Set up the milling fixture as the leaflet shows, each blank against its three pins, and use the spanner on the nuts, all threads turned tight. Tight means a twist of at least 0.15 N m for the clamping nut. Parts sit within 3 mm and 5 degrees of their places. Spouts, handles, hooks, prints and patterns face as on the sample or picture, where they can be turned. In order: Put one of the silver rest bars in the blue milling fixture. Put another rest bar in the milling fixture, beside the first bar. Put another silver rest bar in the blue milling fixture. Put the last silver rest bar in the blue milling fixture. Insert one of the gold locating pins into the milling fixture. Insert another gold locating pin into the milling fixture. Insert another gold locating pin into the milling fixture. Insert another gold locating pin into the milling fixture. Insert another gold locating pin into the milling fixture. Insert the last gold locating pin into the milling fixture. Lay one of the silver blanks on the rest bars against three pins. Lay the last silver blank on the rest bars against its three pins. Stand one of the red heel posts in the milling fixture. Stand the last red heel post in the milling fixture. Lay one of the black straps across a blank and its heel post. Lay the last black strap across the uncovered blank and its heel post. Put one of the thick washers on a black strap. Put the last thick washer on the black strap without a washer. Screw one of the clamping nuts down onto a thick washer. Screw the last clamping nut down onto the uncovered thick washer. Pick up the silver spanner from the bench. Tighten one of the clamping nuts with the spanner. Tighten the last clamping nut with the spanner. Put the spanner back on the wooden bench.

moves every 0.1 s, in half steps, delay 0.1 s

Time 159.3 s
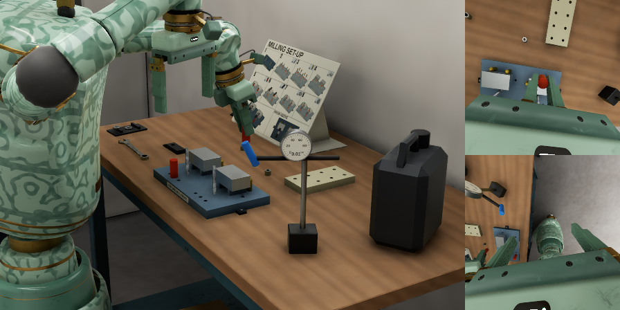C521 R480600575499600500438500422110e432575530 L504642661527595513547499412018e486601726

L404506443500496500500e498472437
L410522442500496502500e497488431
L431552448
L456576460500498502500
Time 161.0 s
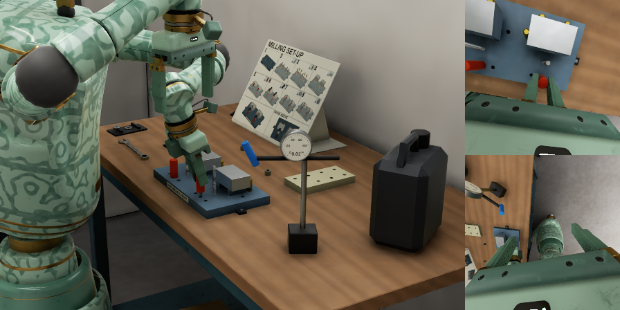C521 R480600575500600500438500422110e432575530 L481666645526596514551499414018e485612708

L500508500
L500512500
L500514500
L498510500
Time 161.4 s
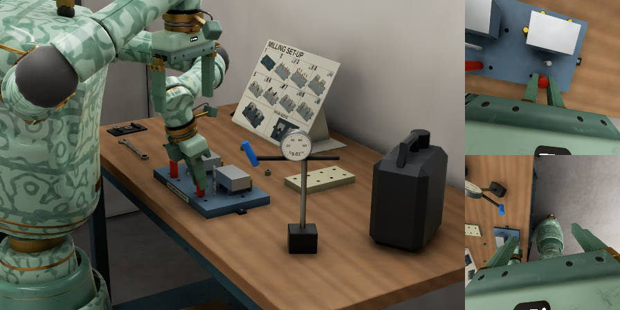C521 R480600575500600500438500422110e432575530 L482668645526596514551499414018e484613708

hold
hold
L498502500500500500510
hold
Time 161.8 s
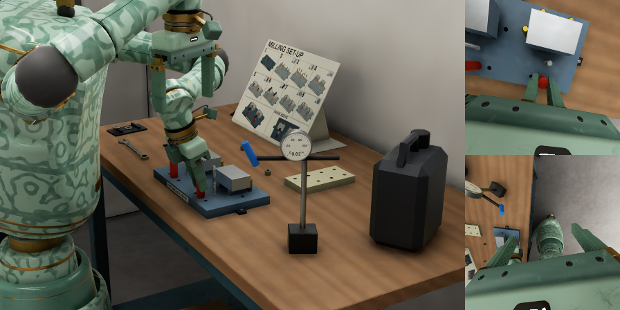C521 R480600575500600500438500422110e432575530 L482669645526595514552499414019e484614708

hold
L500498500
L500486500
L500466500
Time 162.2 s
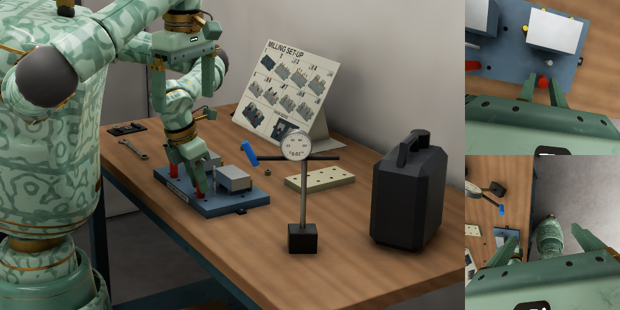C521 R480600575500600500438500422110e432575530 L481669645526595514552499414028e484615708

L499444504500496500500
L498430511502488500500e506434501
L500432522502478500500
L498446535502468498500
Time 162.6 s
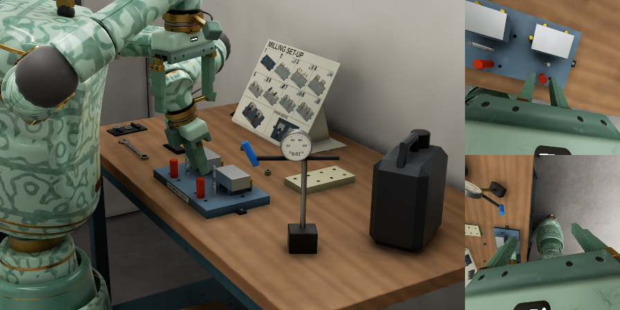C521 R480600575500600500438500422110e432575530 L481657646525595516556499417028e485605708

L496462545502462498500
L495472550502460500500
L496478554502460500500
L494484556502460500500
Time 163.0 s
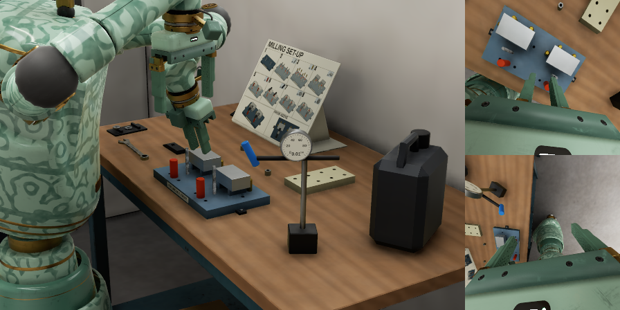C521 R480600575500600500438500422110e432575530 L481649656521595523576499435028e485592713

L493486558502460500500e495466540
L491490559504460499500e495472540
L491492559504460499500e494472542
L491494559504460499500e492474544
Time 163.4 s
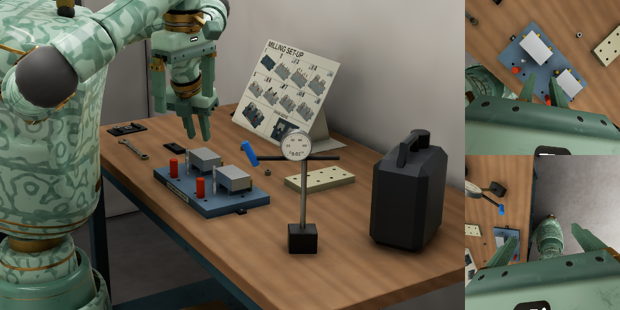C521 R480600575500600501438500422110e432576530 L479647668514594530592499460028e485584721

L490496557502460502500
L488498557502460502500
L490500557502460502500
L490500557504460499500
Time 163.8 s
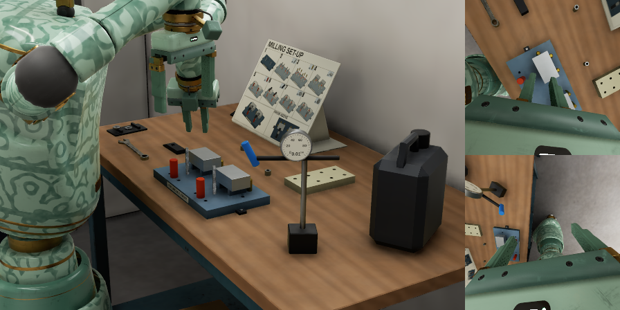C521 R480600575500600501438500422110e432575530 L477647680504594534599500488028e483579731

L488502557504460499500
L488502555504462501500
L488502555502462502540
L488504555502460502540e482500554
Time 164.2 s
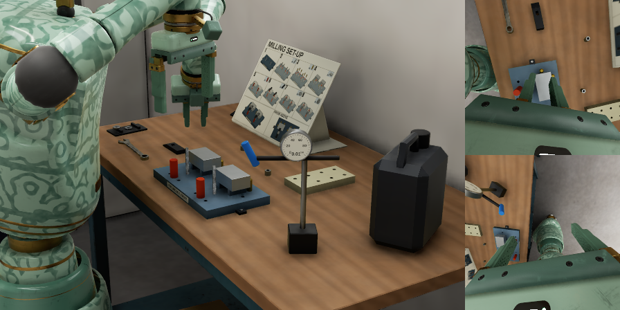C521 R480600575500600501438500422110e432575530 L475647692494593536599500517028e480576741

L488504555502460502540e480504555
L488506555502460502540e477506553
L488506553504460501500
L488506553502462502500
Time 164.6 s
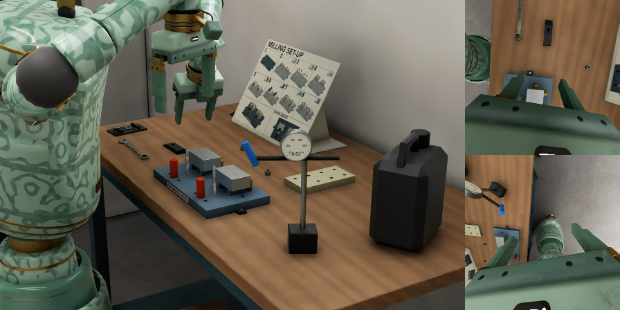C521 R480600575500600501438500422110e432576530 L473649704483593533589500545068e475577753

L490506553502462502500
L488508553502460502500
L488508553502460502500
L487508551502460502500
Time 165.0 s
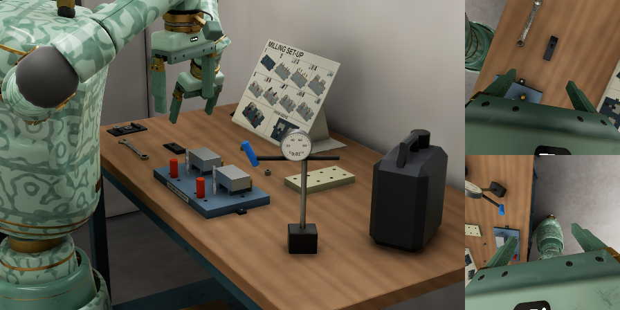C521 R480600575500600501438500422110e432576530 L471650715473592528572501569101e468577765

L489508551503462504500
L489508551503462504500
L489510551502460502500
L489510551502460502500
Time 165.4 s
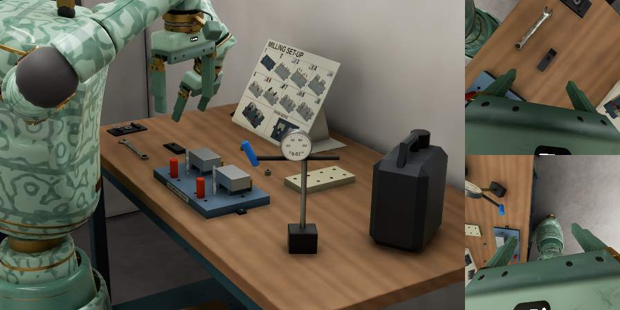C521 R480600575500600501438500422110e432576530 L469652726464591520550501587101e459580776

L493508540502470502500
L495504519500486502500
L499500504
hold
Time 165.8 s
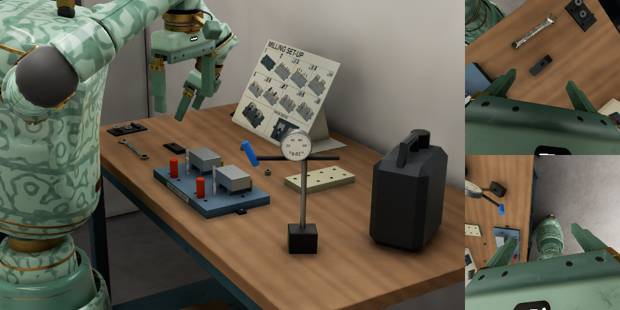C521 R480600575500600500438500422110e432576530 L468654733460591513533501594101e452583783

hold
L498504521502484500500
L493508540502468502500e458526534
L491510551500460502500e445538543
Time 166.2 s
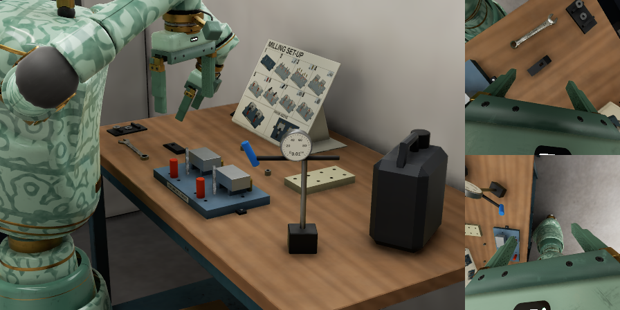C521 R480600575500600501438500422110e432576530 L468654735459590511526500596101e450583784

L492510552500460502500e442538537
L493510550501460504500e443540531
L495510548501462504500e448536526
L495510550500462502500e447532522
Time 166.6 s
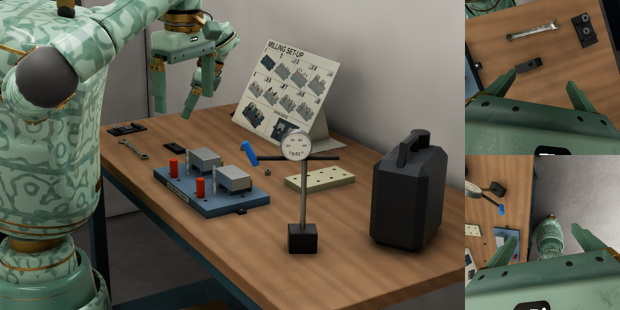C521 R480600575500600501438500422110e432576530 L466656746455589498497501600101e438591792

L496510552500460502500e446530518
L497510549501460504500e450526516
L499510549501462504500
L499510549500462502500
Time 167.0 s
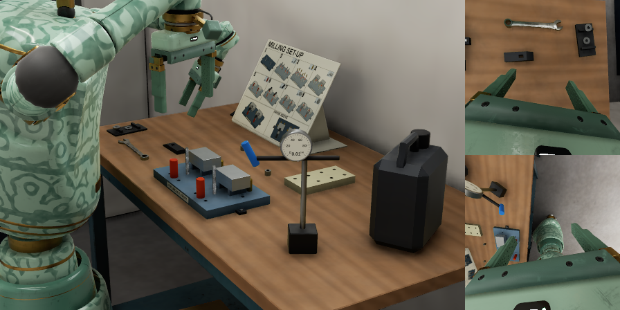C521 R480600575500600500438500422110e432576530 L466659757456588484468501595101e427598796

L501510551500462502500
L503508550500460502500
L503508550498460502500
L503508550498462502500
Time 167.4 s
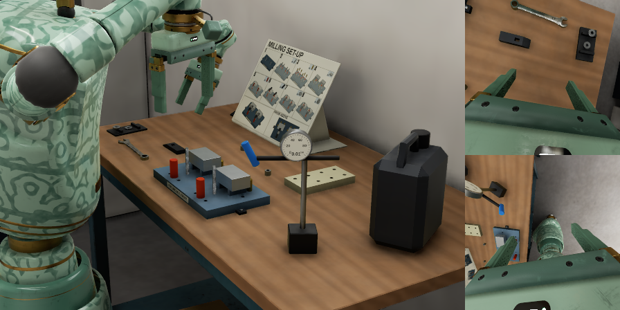C521 R480600575500600500438500422110e432576530 L466661767461587471442501582101e419601798

L505508550500462502500
L510508551500460502500
L512506551498460502500
L512506551498462500500
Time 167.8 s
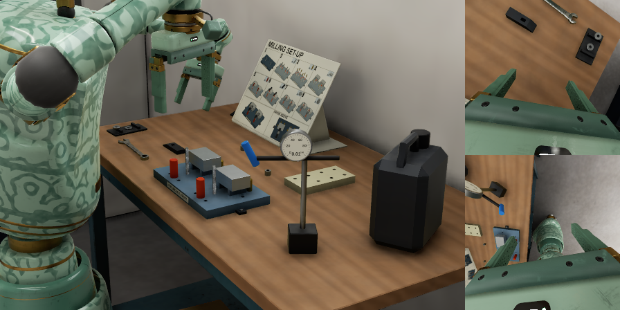C521 R480600575500600500438500422110e432576530 L468662778469586460421500562101e414603799

L514504550500462500500
L516504552500460502500
L520502551498460502500
L522502551498460500500
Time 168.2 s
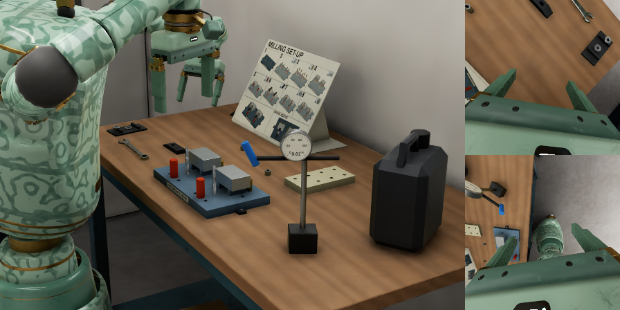C521 R480600575500600500438500422110e432576530 L471663789481585451407500536101e412604799

L524500550500460500500
L528498550500460500500
L533498547498462500500
L532498541498464500500
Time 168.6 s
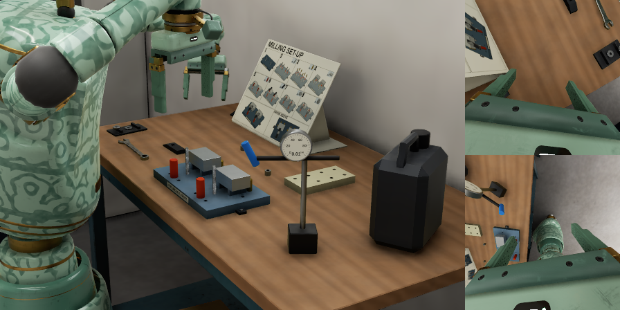C521 R480600575500600500438500422110e432576530 L477663800496584446400500508101e415603798

L531496537500468500500
L531494533500470500500
L527496525500474500500e518502497
L526496521500476498500e514504497
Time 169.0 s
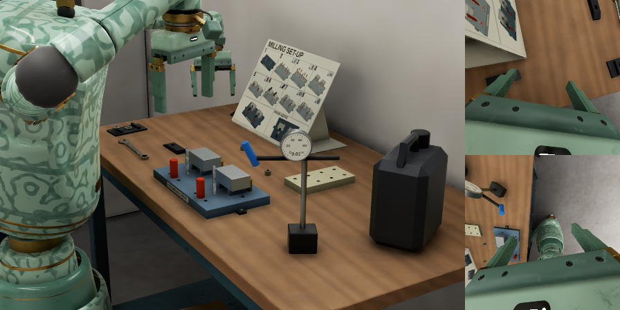C521 R480600575500600500438500422110e432576530 L484663807508583445401499485101e420602798

L526496521500478498500e513508495
L537496522500472498500e522512496
L547498524500464500500e524514496
L555504520498462500500
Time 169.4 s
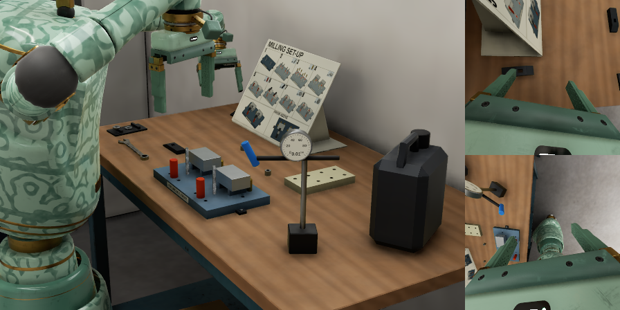C521 R479600575500600500438500422110e432576530 L491662812519583447406500466101e423604797

L554510514498462498500
L542520506500470498500
L527526501502478498500
L512520498
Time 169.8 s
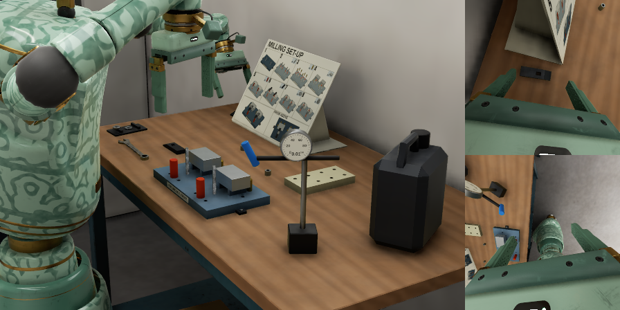C521 R480600575500600500438500422110e432576530 L501665814531582452417499444101e428606796

L502508500
L500500500
hold
L500500500
L507508497
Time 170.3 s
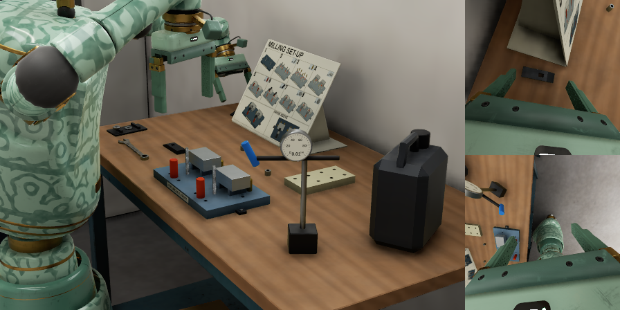C521 R480600575500600500438500422110e432576530 L502667814533582453418500442101e428606796

L515520493
L517530491
L513534492500500498500
L507532495
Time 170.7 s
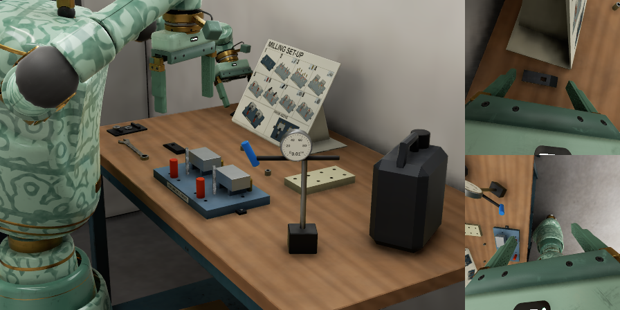C521 R480600575500600500438500422110e432576530 L505672812533582453418500442101e431608795

L505528493e505520495
L501518496
hold
hold
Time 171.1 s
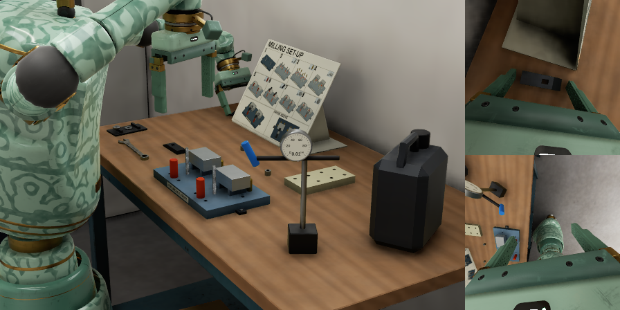C521 R480600575500600500438500422110e432576530 L506677812534582453418500442101e433612794

L500498500500500500460
L500500500500500500460
L500500500500500500460
L500500498500500500490
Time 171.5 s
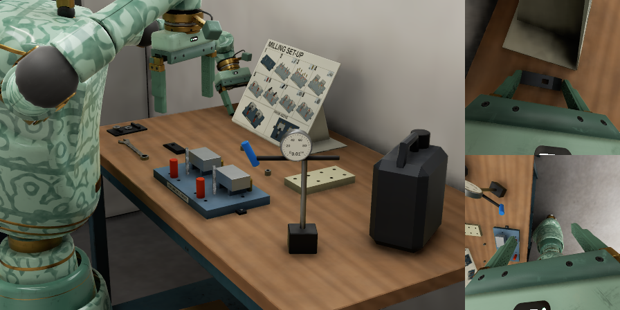C521 R480600575500600500438500422110e432576530 L506677812534582453419500442080e433612794

L500500498500500500490
L500500500500500500490
hold
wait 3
L489484498
